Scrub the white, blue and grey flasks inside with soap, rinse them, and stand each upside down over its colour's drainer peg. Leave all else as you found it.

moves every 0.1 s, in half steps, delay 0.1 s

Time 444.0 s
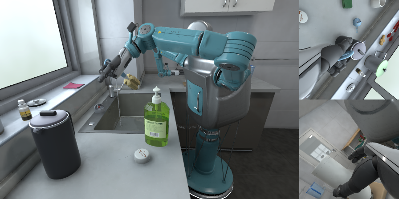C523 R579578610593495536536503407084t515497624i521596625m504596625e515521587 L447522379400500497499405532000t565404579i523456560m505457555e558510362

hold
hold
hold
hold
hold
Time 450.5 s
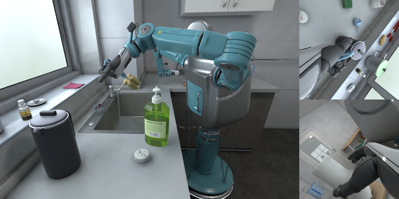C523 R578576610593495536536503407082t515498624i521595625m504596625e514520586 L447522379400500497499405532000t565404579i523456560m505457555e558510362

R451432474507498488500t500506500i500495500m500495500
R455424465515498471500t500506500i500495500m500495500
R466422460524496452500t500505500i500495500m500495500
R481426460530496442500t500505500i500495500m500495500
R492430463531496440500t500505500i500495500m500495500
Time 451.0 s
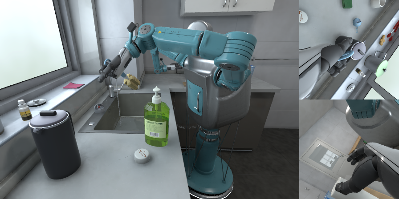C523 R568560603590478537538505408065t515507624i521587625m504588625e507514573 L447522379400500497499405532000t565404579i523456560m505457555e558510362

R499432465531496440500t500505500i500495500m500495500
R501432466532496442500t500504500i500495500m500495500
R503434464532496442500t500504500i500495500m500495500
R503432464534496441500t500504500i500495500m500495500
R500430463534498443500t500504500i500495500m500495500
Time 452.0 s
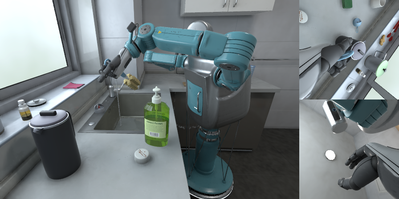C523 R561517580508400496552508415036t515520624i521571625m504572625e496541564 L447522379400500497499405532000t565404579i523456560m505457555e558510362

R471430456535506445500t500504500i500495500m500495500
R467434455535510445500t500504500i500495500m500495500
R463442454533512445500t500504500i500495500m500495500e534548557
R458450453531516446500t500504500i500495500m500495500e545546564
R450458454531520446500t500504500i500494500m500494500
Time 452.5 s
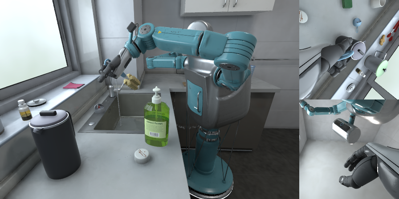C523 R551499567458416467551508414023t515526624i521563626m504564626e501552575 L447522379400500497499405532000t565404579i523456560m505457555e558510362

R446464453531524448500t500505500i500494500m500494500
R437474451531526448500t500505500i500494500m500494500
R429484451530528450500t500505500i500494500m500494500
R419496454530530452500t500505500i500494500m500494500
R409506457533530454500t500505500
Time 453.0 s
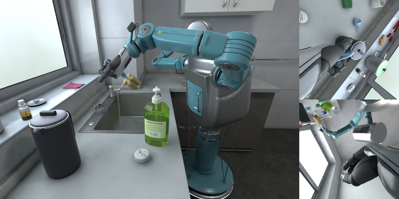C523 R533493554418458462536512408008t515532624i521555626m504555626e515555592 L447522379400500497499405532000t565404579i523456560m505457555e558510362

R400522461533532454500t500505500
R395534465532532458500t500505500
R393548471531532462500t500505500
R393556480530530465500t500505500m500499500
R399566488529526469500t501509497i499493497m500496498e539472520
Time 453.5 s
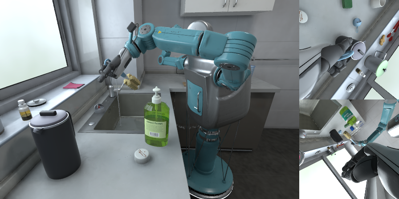C523 R505502544402505483518529406000t515539625i521551626m504551626e529550603 L447522379400500497499405532000t565404579i523456560m505457555e558510362

R405572495527524476500t502517493i499487495m500494497e521476509
R409578500525522479500t501512495i499490496m500496498e505486503
R412586504526522480500t501508497i499493497m500498499
R417592508527522484500t500500499i499498499m500501500
R422596511527522486500
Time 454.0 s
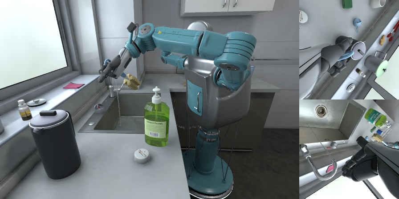C523 R480524544405530510507549413000t515542624i521550626m504548625e533545605 L447522379400500497499405532000t565404579i523456560m505457555e558510362

R428602516528522488500i500498499
R434606516526522491500
R443612518528522495500
R450616520529520498500
R456618520530520502500
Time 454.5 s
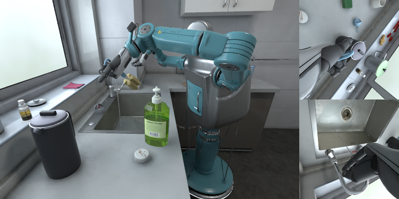C523 R462552549414535536497569428000t514541623i521551625m504549625e527553601 L447522379400500497499405532000t565404579i523456560m505457555e558510362

R460620521528520505500
R467618522527518507500
R471610523525514510500
R479588520521512509500
R483562515517508508500
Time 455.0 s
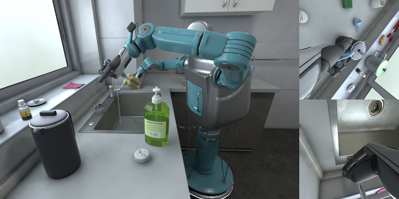C523 R453583555420520557484584448000t514541623i521551625m504549625e526564598 L447522379400500497499405532000t565404579i523456560m505457555e558510362

R490534509
hold
hold
Rt501503499
hold
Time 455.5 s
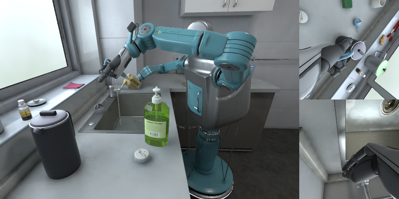C523 R451591557422513561479587455000t514541623i521551625m504549625e526568597 L447522379400500497499405532000t565404579i523456560m505457555e558510362

hold
hold
R498498501500502500500
hold
hold
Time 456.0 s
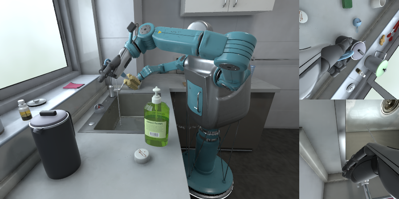C523 R450591557422513561479587455000t515541623i521551625m504549625e526568597 L447522379400500497499405532000t565404579i523456560m505457555e558510362

hold
hold
hold
hold
hold
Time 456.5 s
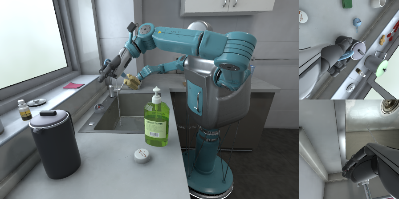C523 R450591558422513562479587455000t515541623i521551625m504549625e526569597 L447522379400500497499405532000t565404579i523456560m505457555e558510362

hold
hold
hold
hold
hold
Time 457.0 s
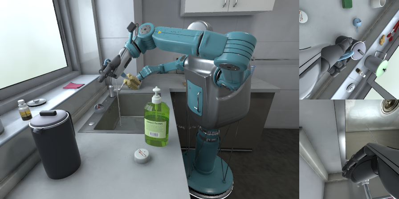C523 R450591557422513562479587455000t515541623i521551625m504549625e526569597 L447522379400500497499405532000t565404579i523456560m505457555e558510362

hold
hold
hold
hold
hold
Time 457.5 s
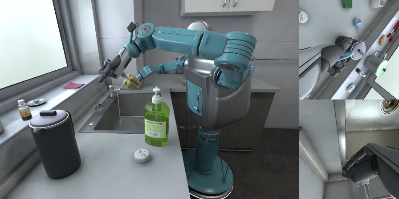C523 R450591557422513562479587455000t515541623i521551625m504549625e526569597 L447522379400500497499405532000t565404579i523456560m505457555e558510362

hold
hold
hold
hold
hold
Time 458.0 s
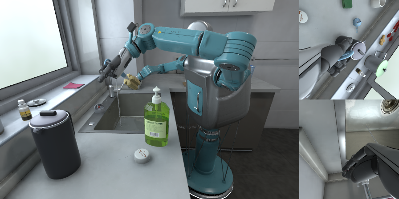C523 R450591557422513562479587455000t515541623i521551625m504549625e526569597 L447522379400500497499405532000t565404579i523456560m505457555e558510362

hold
hold
hold
hold
hold
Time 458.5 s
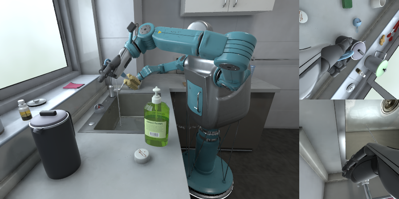C523 R450591557422513562479587455000t515541623i521551625m504549625e526569597 L447522379400500497499405532000t565404579i523456560m505457555e558510362

Rt501503500
hold
Ri500497499
hold
hold
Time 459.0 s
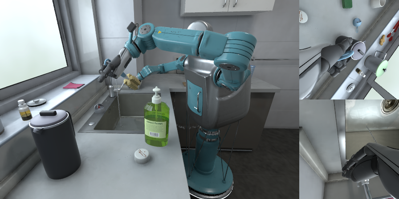C523 R450591557422513562479587455000t515541624i521551625m504550625e526569597 L447522379400500497499405532000t565404579i523456560m505457555e558510362

hold
hold
hold
hold
hold
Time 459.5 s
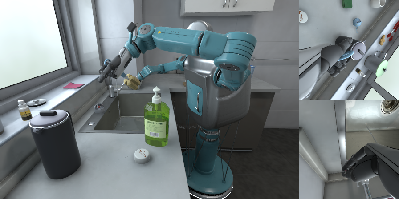C523 R450591557422513562479587455000t515541624i522551625m504550625e526569597 L447522379400500497499405532000t565404579i523456560m505457555e558510362

hold
hold
hold
hold
hold
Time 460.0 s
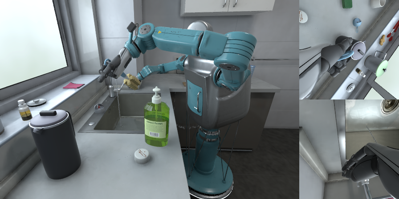C523 R450591557422513562479587455000t515541624i522551625m504550625e526569597 L447522379400500497499405532000t565404579i523456560m505457555e558510362

Rt500502499
hold
hold
hold
hold
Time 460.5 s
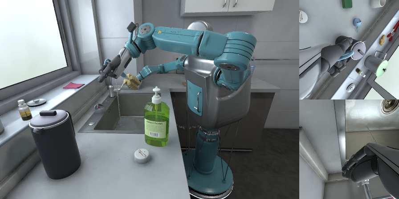C523 R450591557422513562479587455000t515541624i522551625m504550625e526569597 L447522379400500497499405532000t565404579i523456560m505457555e558510362

hold
hold
hold
hold
hold
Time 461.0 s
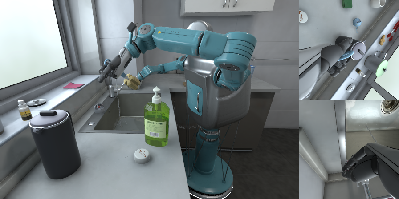C523 R450591557422513562479587455000t515541624i522551625m504550625e526569597 L447522379400500497499405532000t565404579i523456560m505457555e558510362

hold
Rt501503499i499497499
hold
hold
Ri500497499
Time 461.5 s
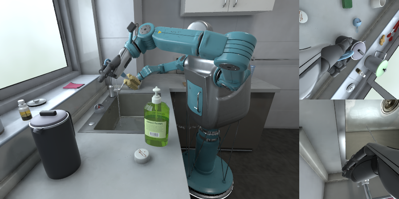C523 R450591557422513562479587455000t515541624i521551625m504550625e526569597 L447522379400500497499405532000t565404579i523456560m505457555e558510362

hold
hold
hold
hold
hold
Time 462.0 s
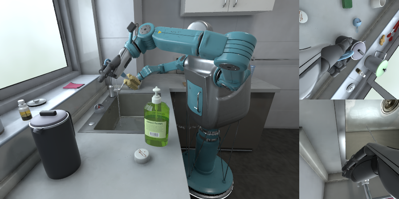C523 R450591557422513562479587455000t515541624i522551626m504550625e526569597 L447522379400500497499405532000t565404579i523456560m505457555e558510362

hold
hold
hold
hold
hold
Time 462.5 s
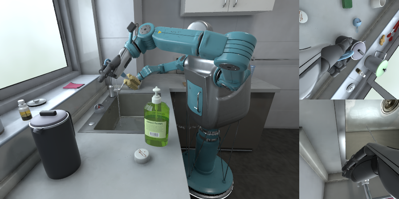C523 R450591557422513562479587455000t515541624i522551626m504550625e526569597 L447522379400500497499405532000t565404579i523456560m505457555e558510362

hold
hold
hold
hold
hold
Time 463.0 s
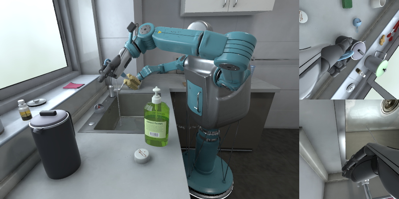C523 R450591557422513562479587455000t515541624i522551626m504550625e526569597 L447522379400500497499405532000t565404579i523456560m505457555e558510362

hold
hold
hold
Rt500502499
hold
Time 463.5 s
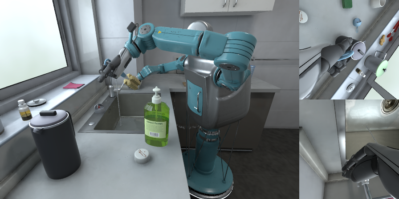C523 R450591557422513562479587455000t515541624i522551626m504550625e526569597 L447522379400500497499405532000t565404579i523456560m505457555e558510362

hold
hold
hold
hold
hold
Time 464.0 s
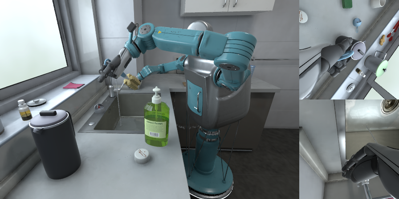C523 R450591557422513562479587455000t515541623i522550625m504550625e526569597 L447522379400500497499405532000t565404579i523456560m505457555e558510362

hold
hold
hold
Rt501503500i499497499
hold
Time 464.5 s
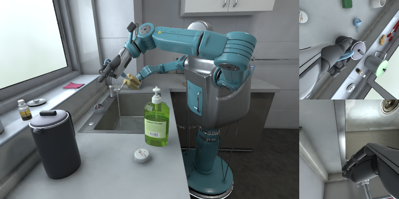C523 R450591557422513562479587455000t515541623i522550625m504550625e526569597 L447522379400500497499405532000t565404579i523456560m505457555e558510362

hold
R482496495497500503500
R466492489495500505500i500497499
R463490487497500505500
R468490488
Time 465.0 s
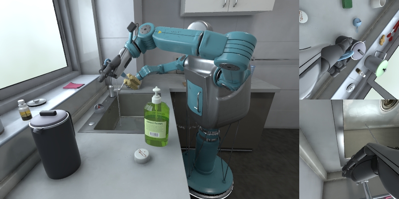C523 R447590556422512562477586454000t515541624i521551626m504550625e524570595 L447522379400500497499405532000t565404579i523456560m505457555e558510362

R472490489499498502500
R470490490
R465486487t500503499
R465488487
R465488487
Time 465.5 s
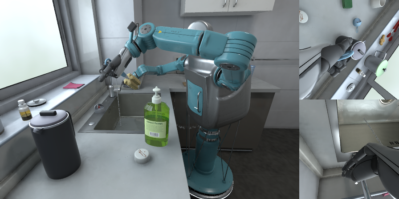C523 R440588554422512561476585453000t515541624i522551626m504547623e520572591 L447522379400499497499405532000t565404579i523456560m505457555e558510362

R468488488
R476490490
hold
R479490493
R482490495
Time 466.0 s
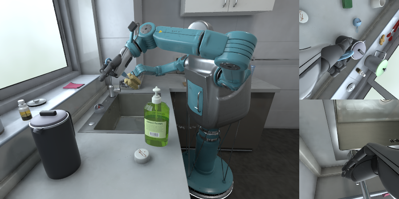C523 R436587553422513561478586454000t515540624i521550625m505545622e517572588 L448521379400499497500405532000t565404579i523456560m505457555e558510362

R498496499
R514502505
R529508509
R537512513t501503499
R526508512500502500500
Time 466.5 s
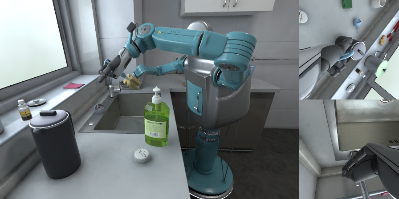C523 R439588553421511560476585453000t515541624i521550625m504549624e520572591 L447522378400500497499405532000t565404579i523456560m505457555e558510362

hold
hold
hold
hold
hold
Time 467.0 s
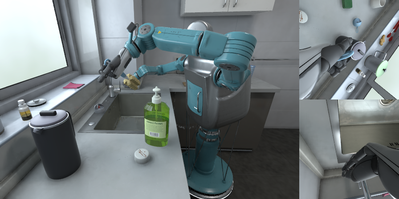C523 R442589555422511561476585453000t515541624i521550626m504549624e522571593 L447522379400500497499405532000t565404579i523456560m505457555e558510362

R502502499i500498499
Rt500502499
hold
hold
hold
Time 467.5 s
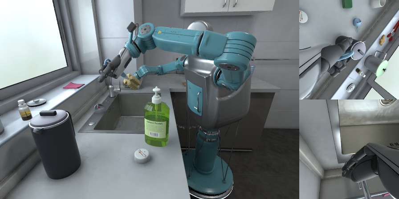C523 R443589555422511561476585453000t515541624i522551625m504549624e522571593 L447522379400500497499405532000t565404579i523456560m505457555e558510362

hold
hold
hold
hold
hold
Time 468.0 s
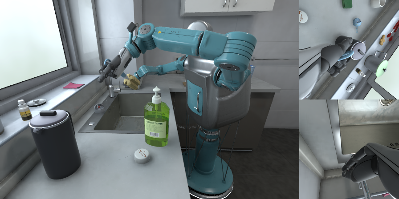C523 R443589555422511561476585453000t515541624i522551625m504549624e522571593 L447522379400500497499405532000t565404579i523456560m505457555e558510362

hold
hold
R506486484503498512500 L510504514507494494500
R513472465509496525500t500493501i500507502m500509503 L523510531513488488500
R519458447513492538500t500474502i500527503m499528503 L537514550519482480500
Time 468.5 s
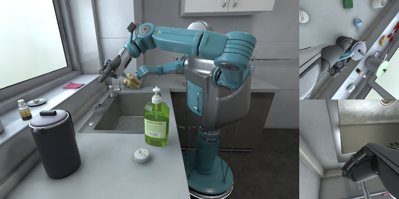C523 R443588554421509561474585454000t515541624i522551625m504549624e522572593 L448523380400501495497405531000t565404579i523456560m505457555e558510363

R522446436516490550500t500461501i500536501m500538501 L547520564526476474500
R522440430516488558500t500466499i499534498 L556524574531470471500
R522438430516488560500i499521497m501518498 L562528581532468466500e478468541
R523438432517484562500m500510499 L562528582534468466500e477468546
R523438433515482562500m500506499 L564528582534466466500
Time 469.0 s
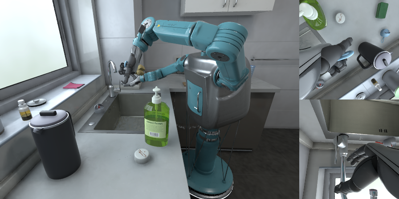C523 R448572537422465552442571460073t515502625i521591626m504588626e519579586 L461529396407527476472404505000t565404579i523456560m505457555e553503370

R522442436515482562500 L564528582534466464500
R520444438515482562500 L562526582534468464500
R521448440515480562500e491506484 L560526581533468462500
R522450438513478561500e486500481 L559526579533468462500
R520454438511478561500e481502476 L559524579533470462500
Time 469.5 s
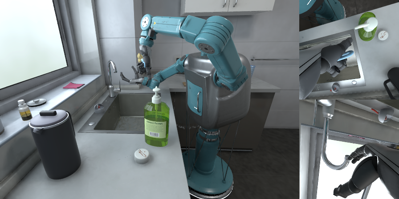C523 R455555519448422534418536456080t515499624i521594625m504594625e517584580 L479538417430562464448421466000t565404579i523456560m505457555e547499380

R522460438511480561500e477504469 L559524577533470462500e479506520
R524466435509482562500e472502458 L555522578533470460500e480508518
R527468432505482563500e467498447 L555520578533470460500e478514512
R528472430503482563500e462496436 L554520576533470460500e479520506
R528476428500482562500e459492426 L552520575533470460500
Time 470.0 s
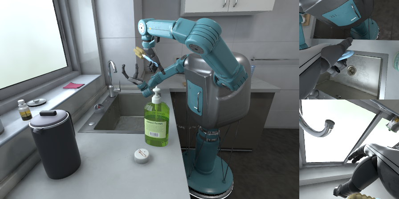C523 R463544502494403522419492442080t515499624i521594625m504594625e510584570 L496545438466589471441455433000t565404579i523456560m505457555e541500386

R528480430500484560500 L548518570531474460500e474540495
R530484436500486554500 L544514563526478466500e468554490
R523488448500488544500 L534512549522482473500e472552489
R517490464498492532500 L524506535516486481500e480544489
R510494483500496516500 L513504517509492489500
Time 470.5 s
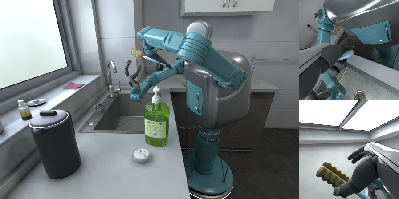C523 R472539485539412525442455432080t515499624i521594625m504594625e501581550 L509549455501599489449491414000t565404579i523456560m505457555e534510386

hold
R500500500500500500500 L499500502
hold
hold
hold
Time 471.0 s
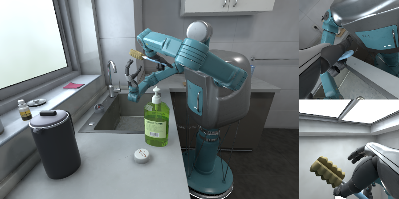C523 R474539483545415526447451431080t515499624i521594625m504594625e500580546 L511550458506600493452497412000t565404579i523456560m505457555e533514385

hold
hold
L499500498
hold
hold
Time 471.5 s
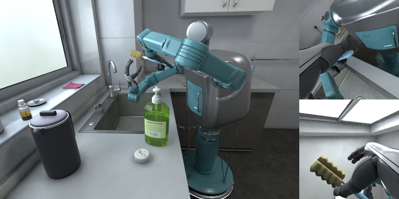C523 R474539483545415526447451431080t515499624i521594625m504594625e500580546 L511550458506600493452497412000t565404579i523456560m505457555e533514385

hold
hold
hold
hold
hold
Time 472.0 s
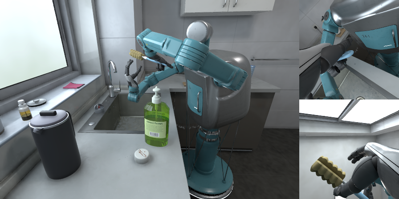C523 R474539483545415526447451431080t515499624i521594625m504594625e500580547 L511550458506600493452497412000t565404579i523456560m505457555e533514385

hold
hold
hold
hold
hold
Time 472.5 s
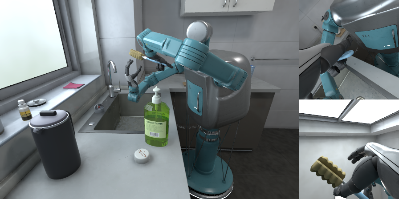C523 R474539483545415526447451431080t515499624i521594625m504594625e500580547 L511550458506600493452497412000t565404579i523456560m505457555e533514385

hold
hold
hold
hold
hold
